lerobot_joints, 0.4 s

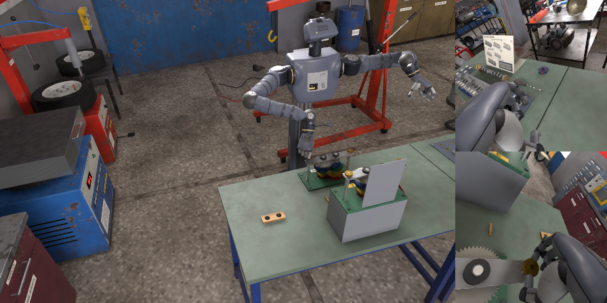R joints 92 44 -106 113 -132 82 -78, 547 -200 166, 0 0 -100, 90 -43 0, 14, tips 17 26 107, 18 66 108, 7 45 65, -10 43 57, -21 41 52. L joints 76 88 -53 126 65 -92 95, 464 419 356, 28 -20 -94, -57 -82 1, 30, tips 16 -16 107, 16 -78 108, 6 -43 74, -10 -40 66, -22 -39 59. Torso joints 780. Base. Camera 1788 -723 1230, -80 7 -60, 15 98 -9
{"right_j1.pos": 92.3, "right_j2.pos": 44.5, "right_j3.pos": -105.7, "right_j4.pos": 113.1, "right_j5.pos": -131.6, "right_j6.pos": 81.8, "right_j7.pos": -78.2, "right_grip.pos": 15, "right_thumb_x.pos": 17.0, "right_thumb_y.pos": 26.1, "right_thumb_z.pos": 106.7, "right_index_x.pos": 17.6, "right_index_y.pos": 65.9, "right_index_z.pos": 108.1, "right_middle_x.pos": 6.5, "right_middle_y.pos": 44.9, "right_middle_z.pos": 64.8, "right_ring_x.pos": -10.2, "right_ring_y.pos": 42.8, "right_ring_z.pos": 57.0, "right_little_x.pos": -21.4, "right_little_y.pos": 41.4, "right_little_z.pos": 51.7, "left_j1.pos": 75.5, "left_j2.pos": 87.6, "left_j3.pos": -53.4, "left_j4.pos": 125.8, "left_j5.pos": 64.6, "left_j6.pos": -91.7, "left_j7.pos": 95.1, "left_grip.pos": 31, "left_thumb_x.pos": 16.0, "left_thumb_y.pos": -15.7, "left_thumb_z.pos": 107.0, "left_index_x.pos": 16.1, "left_index_y.pos": -78.1, "left_index_z.pos": 107.6, "left_middle_x.pos": 6.5, "left_middle_y.pos": -43.4, "left_middle_z.pos": 73.7, "left_ring_x.pos": -9.8, "left_ring_y.pos": -40.2, "left_ring_z.pos": 66.2, "left_little_x.pos": -21.7, "left_little_y.pos": -38.8, "left_little_z.pos": 59.2, "t1.pos": 779.9, "forward.pos": 0.0, "left.pos": 0.0, "turn_left.pos": 0.0}

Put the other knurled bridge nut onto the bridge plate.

{"right_j1.pos": 91.4, "right_j2.pos": 44.3, "right_j3.pos": -106.1, "right_j4.pos": 112.8, "right_j5.pos": -132.6, "right_j6.pos": 81.2, "right_j7.pos": -77.7, "right_grip.pos": 0, "right_thumb_x.pos": 16.5, "right_thumb_y.pos": 27.8, "right_thumb_z.pos": 105.5, "right_index_x.pos": 18.4, "right_index_y.pos": 60.7, "right_index_z.pos": 106.0, "right_middle_x.pos": 6.6, "right_middle_y.pos": 44.9, "right_middle_z.pos": 64.9, "right_ring_x.pos": -10.7, "right_ring_y.pos": 42.9, "right_ring_z.pos": 56.3, "right_little_x.pos": -21.0, "right_little_y.pos": 41.4, "right_little_z.pos": 51.8, "left_j1.pos": 75.5, "left_j2.pos": 87.7, "left_j3.pos": -53.4, "left_j4.pos": 125.8, "left_j5.pos": 64.6, "left_j6.pos": -91.6, "left_j7.pos": 95.1, "left_grip.pos": 31, "left_thumb_x.pos": 15.9, "left_thumb_y.pos": -15.3, "left_thumb_z.pos": 106.8, "left_index_x.pos": 16.3, "left_index_y.pos": -78.8, "left_index_z.pos": 107.6, "left_middle_x.pos": 6.5, "left_middle_y.pos": -43.4, "left_middle_z.pos": 73.8, "left_ring_x.pos": -9.8, "left_ring_y.pos": -40.2, "left_ring_z.pos": 66.3, "left_little_x.pos": -21.6, "left_little_y.pos": -38.8, "left_little_z.pos": 59.3, "t1.pos": 780.0, "forward.pos": 0.0, "left.pos": 0.0, "turn_left.pos": 0.0}
